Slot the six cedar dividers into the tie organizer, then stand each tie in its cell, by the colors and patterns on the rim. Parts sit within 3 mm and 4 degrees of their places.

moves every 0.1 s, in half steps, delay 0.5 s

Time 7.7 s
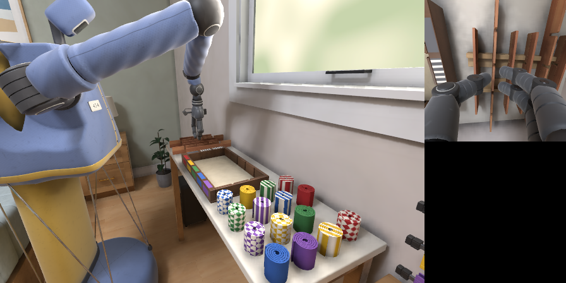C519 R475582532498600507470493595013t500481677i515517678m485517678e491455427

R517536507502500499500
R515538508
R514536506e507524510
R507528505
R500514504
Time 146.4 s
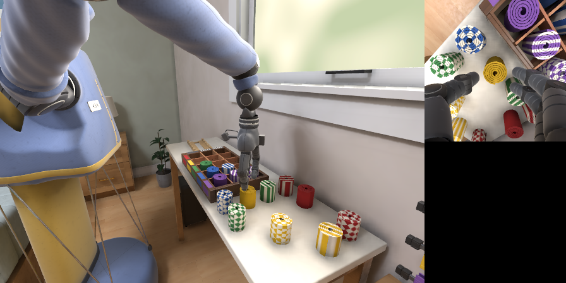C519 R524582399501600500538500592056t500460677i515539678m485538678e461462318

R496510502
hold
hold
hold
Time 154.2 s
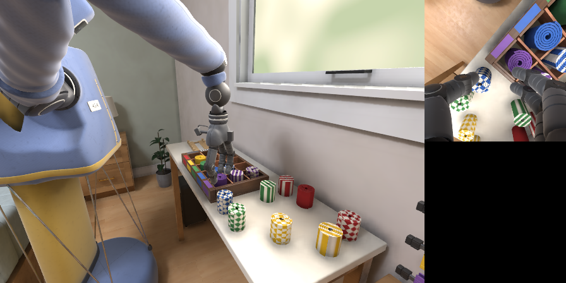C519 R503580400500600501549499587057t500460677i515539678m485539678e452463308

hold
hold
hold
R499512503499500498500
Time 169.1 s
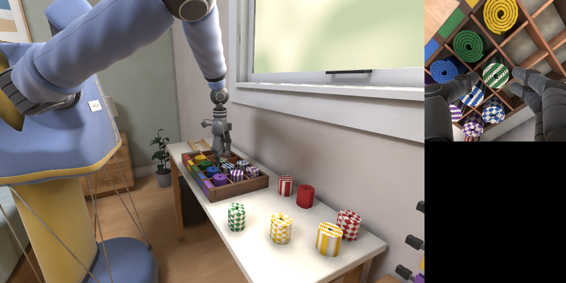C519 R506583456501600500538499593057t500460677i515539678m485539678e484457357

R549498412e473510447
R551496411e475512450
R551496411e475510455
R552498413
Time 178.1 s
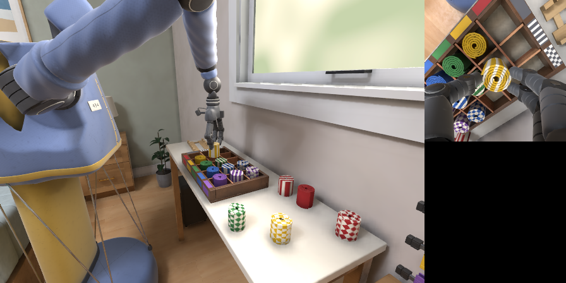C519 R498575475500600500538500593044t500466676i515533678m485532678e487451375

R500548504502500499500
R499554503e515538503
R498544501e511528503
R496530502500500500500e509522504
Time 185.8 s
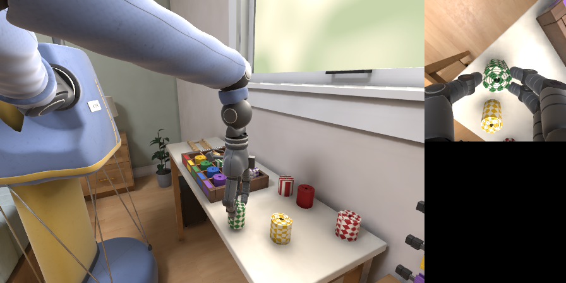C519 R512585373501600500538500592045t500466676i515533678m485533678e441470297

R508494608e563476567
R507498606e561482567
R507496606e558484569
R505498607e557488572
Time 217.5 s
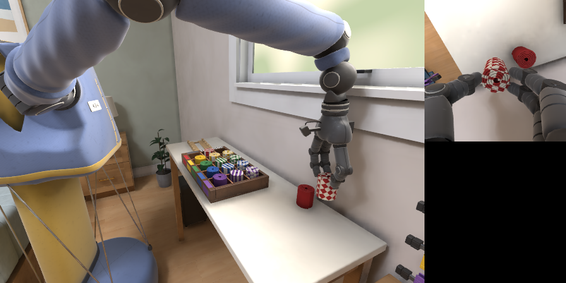C519 R573569384508600502504498600044t500466676i515533678m485532678e472464331

R442496597501504502500e515492530
R443498594501504502500
R443498594500506500500
R444498596e522500538
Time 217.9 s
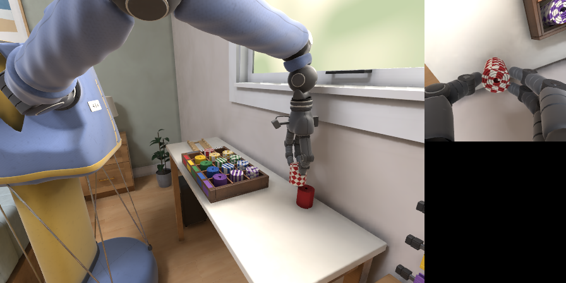C519 R562570403507600501507498600044t500466676i515533678m485532678e474460335

R443498599503504501500e523498545
R442496597501506502500e522492552
R443496594501506502500e517472563
R444496596501504502500e516470566
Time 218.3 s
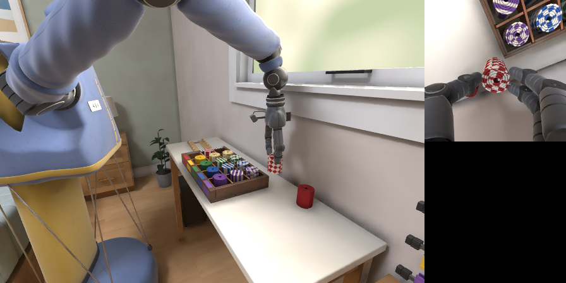C519 R548570427508600501512499599044t500466676i515533678m485532678e477458343

R442496597502504499500e519486564
R444500596502506499500e521498563
R444498596501506502500e523504567
R444496596501504502500e520502570
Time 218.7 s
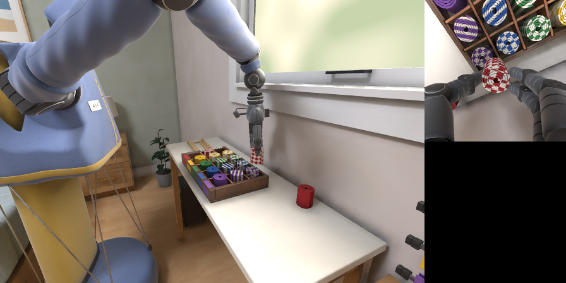C519 R537570445507600501516498599044t500466676i515533678m485532678e482454355

R442496597500504500500e519498576
R443498594500504500500e518502574
R445504591503504501500e516508575
R450512582501504502500
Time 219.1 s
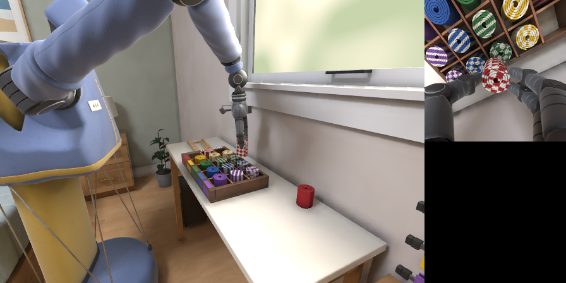C519 R524570469507600500520498598044t500466676i515533678m485532678e486451371

R466520556500504500500
R481526530
R492518511
hold
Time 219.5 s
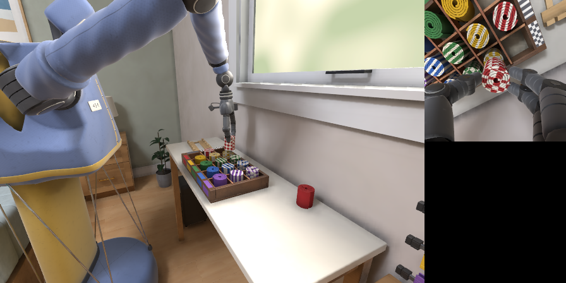C519 R513570488508600500523498597044t500466676i515533678m485532678e489450388

hold
hold
R497522504503500501500
R497548504
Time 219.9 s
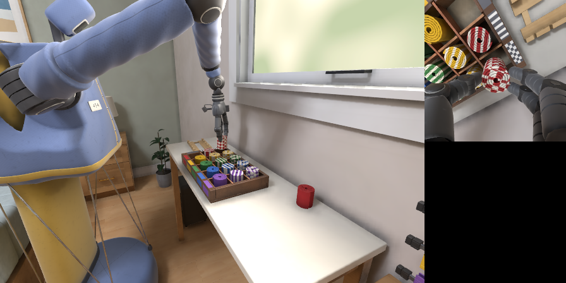C519 R507575498507600500525498597044t500466676i515533678m485532678e492453397

R498554501e513536504
R499544503e511528508
R497530504e508522507
R498518501
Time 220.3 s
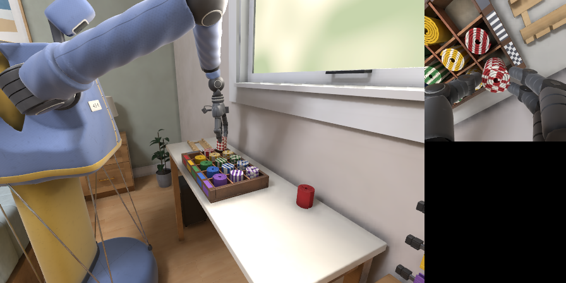C519 R507577499507600501525497597044t500466676i515533678m485532678e492455396

R497508499
hold
hold
hold
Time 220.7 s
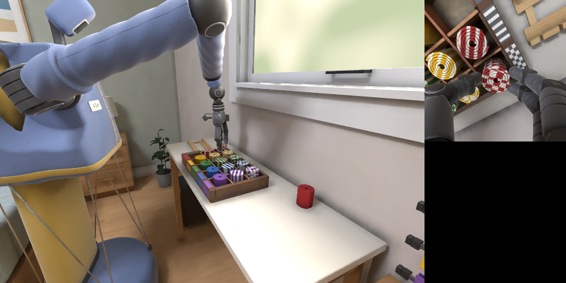C519 R507587499507600501525497597044t500466676i515533678m485532678e495461398

Rt500506499i500495499m500495499
Rt500499500i500499500m500499500
Rt500499500i500502500m500502500
Rt500498500i500503500m500503500
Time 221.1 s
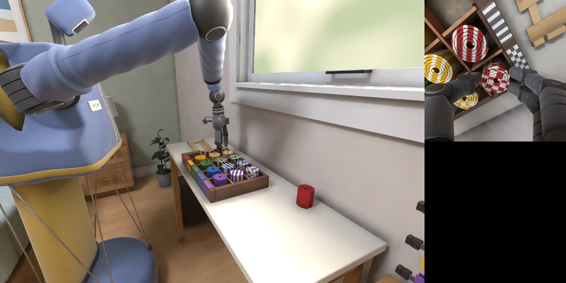C519 R507589498507600501525497597044t500466676i515533678m485532678e495462398

Rt500497500i500504500m500504500
Rt500496500i500505500m500505500
Rm500503500
Rt500498500i500502500m500502500
hold
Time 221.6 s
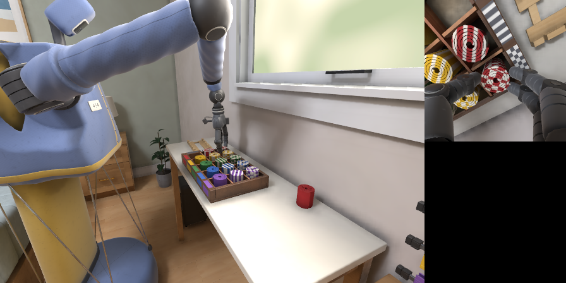C519 R507589498507600501525497597048t500464677i515535678m485534678e495462398

Rt500499500
R499488503
R499470503
R507456487500498500500
R523452461499496498500
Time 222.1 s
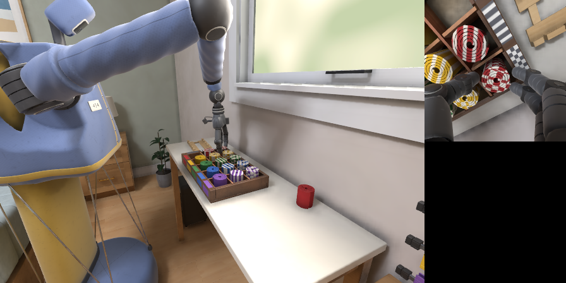C519 R507589498507600501525497597056t500460676i515539678m485538678e495462398

R541462434499492498500e484478438
R553480419500490500500e484488425
R560494411500490500500e486500420
R560498411499490498500e486506420
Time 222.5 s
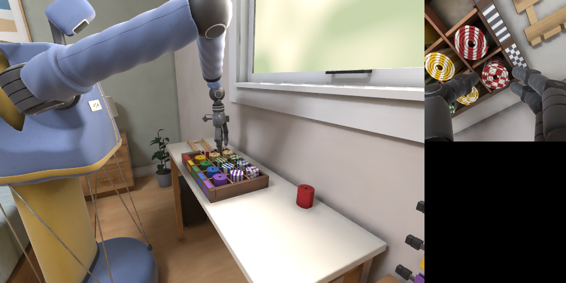C519 R508584497507600502525497597057t500460676i515539678m485538678e494459395

R558498412499490498500e485508427
R557498410499490498500e482502433
R559498409499490498500
R559496409499490498500
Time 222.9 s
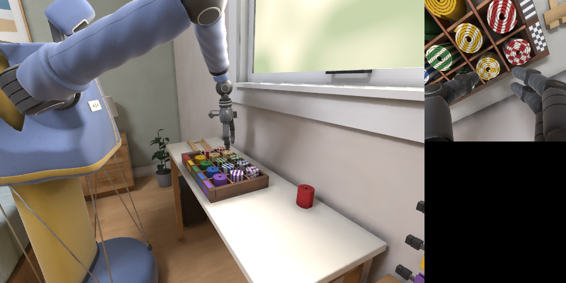C519 R519579480507600502518496598057t500460676i515539678m485539678e490456379

R558496412499490498500
R558496412499490498500e482506451
R560498411498492496500e482504455
R558496412498492496500e483506457
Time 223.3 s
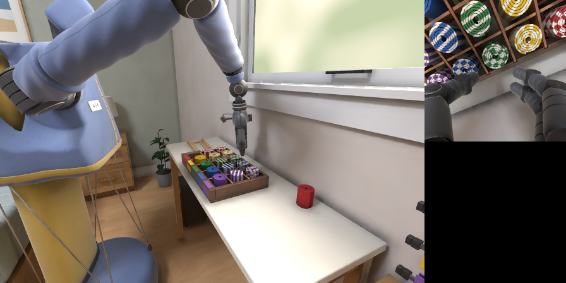C519 R534579457508600503509496600057t500460676i515539678m485539678e486456364

R557498410499490498500e484508461
R559498409499490498500
R560496411499490498500
R560496411499490498500e493526468
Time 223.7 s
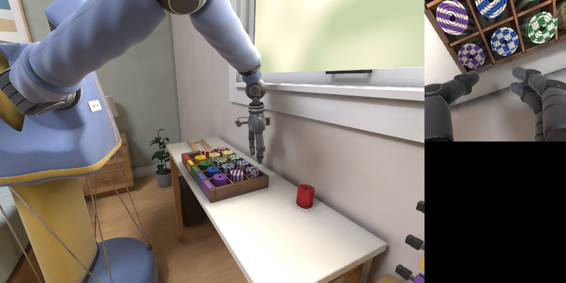C519 R546579439509600503503496600057t500460676i515539678m485539678e481457351

R557496415498490496500e494534467
R554500416498490496500
R544506433499492498500
R529512456499496498500
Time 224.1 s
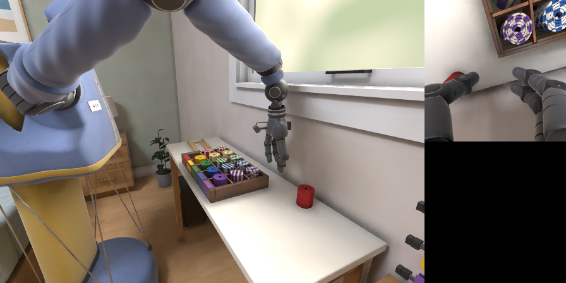C519 R561579416508600504493496600057t500460676i515539678m485538678e478459343

R514510479
R504504494
R498498501499500498500
hold
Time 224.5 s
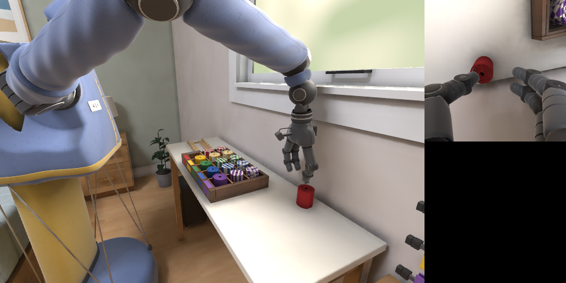C519 R573581399509599505487496599057t500460676i515539678m485538678e477464337

hold
R498512501
R498528501497500499500
R498534501
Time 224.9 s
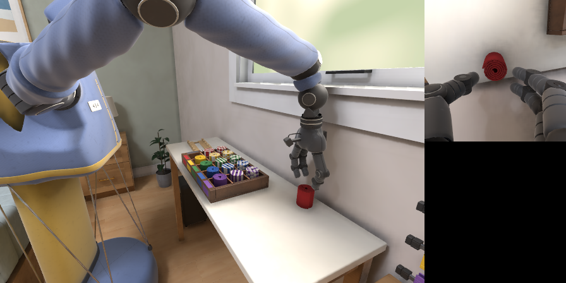C519 R574582397510599505486497599057t500460676i515539678m485539678e477466337

R498530501
R496520502e509538495
R496508502e505534493
R498502501e504518498
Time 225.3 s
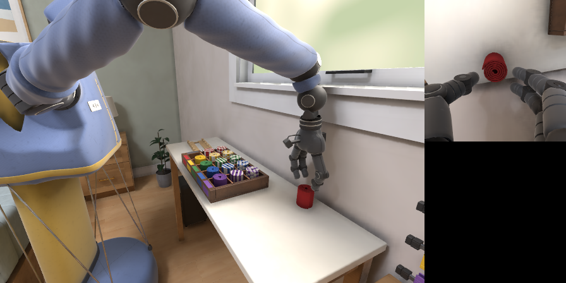C519 R574586397510599504486498599057t500460676i515539678m485539678e477467337

Re503510501
hold
hold
Rt500504500i500495500m500496500
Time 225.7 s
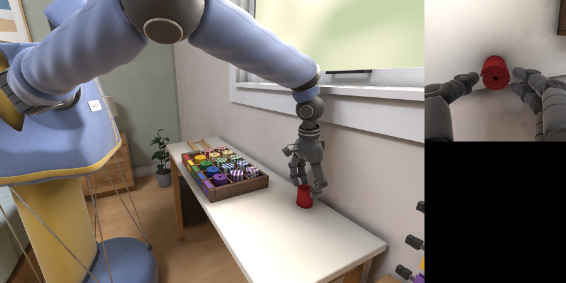C519 R574591397510599504486498599057t500460676i515539678m485538678e478473336

Rt500505500m500495500
Rt500505500i500494500
Rt500505500i500494500m500495500
Rt500500501i500494500m500495500
Rt500499500i500500499m500500501
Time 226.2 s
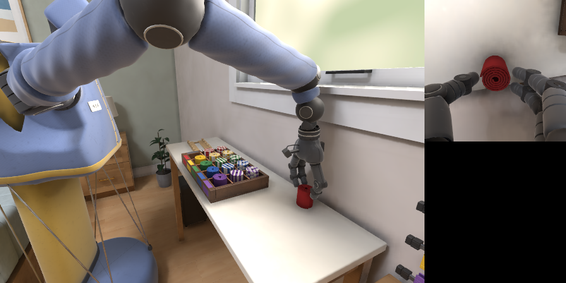C519 R574591397510599504486498599055t500460676i515538678m485538678e478473336

Rt500505499i500497499m500498500
Rt500511497i500494498m500495498
R498494501t500514497i500490498m500492498
R496478502t500512497m500492498
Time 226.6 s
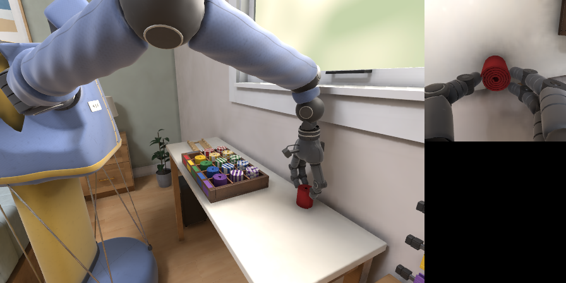C519 R574591397510599504486498599047t500464677i515533679m485533678e478473336

R496456502t500512497i500489498m500491498
R496428502
R492410506
R470418529500504500500e489464501
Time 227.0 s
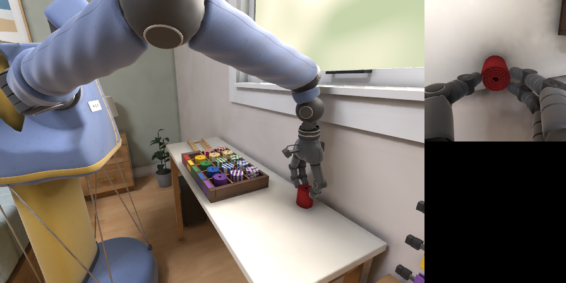C519 R574591397510599504486498599045t500466676i515533678m485532678e478473336

R442440550500506500500e487468497
R424468566499508503500e492484497
R417488571499510503500e498496501
R417498574501510502500e502500504
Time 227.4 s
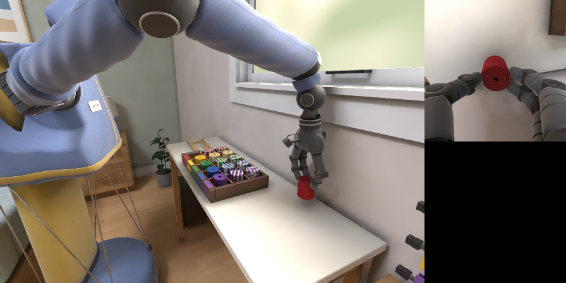C519 R573577398510599504486498599044t500466676i515533678m485532678e476467335

R415500575501508502500e505502504
R414498573501508502500e507500510
R414498573501510502500e505478522
R415498575501510502500e505466531
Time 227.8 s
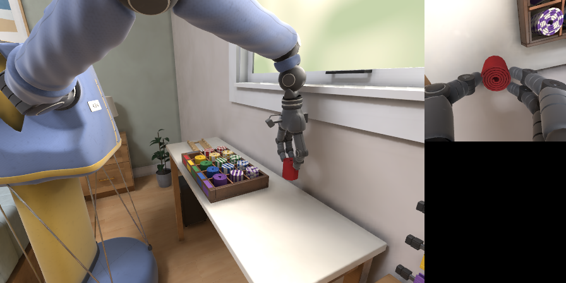C519 R556569413511599503494498600044t500466676i515533678m485532678e473462334

R415496575501508502500e508474534
R414498573501508502500e514490531
R416498572501510502500e517496534
R416498572501510502500e519494542
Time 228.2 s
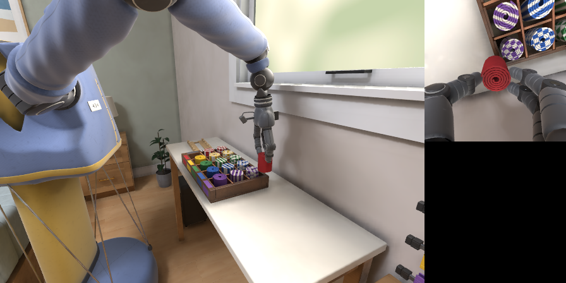C519 R540570426511599503500498600044t500466676i515533678m485532678e474458336

R415496575501508502500e521496545
R416496572501508502500e521494550
R416498572501510502500e520490557
R416498572500510500500
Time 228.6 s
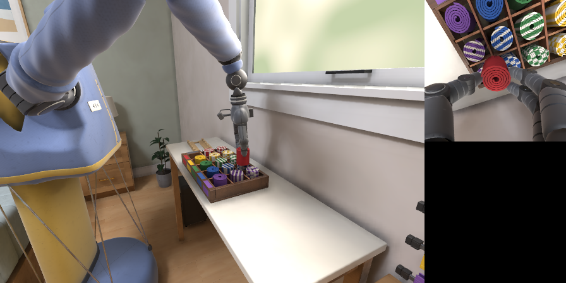C519 R519570445511599502508497600044t500466676i515533678m485532678e476453344

R417498574500508500500e515472573
R417498574501508502500e506454582
R416498572501510502500e507466584
R418504569501510502500e514490576
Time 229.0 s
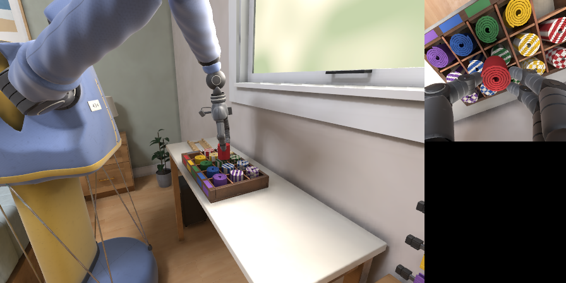C519 R503570458511599501514497599044t500466676i515533678m485532678e481450357

R428510561501508502500e517504572
R452520542e517514552
R475526522501502502500e515522528
R488518508
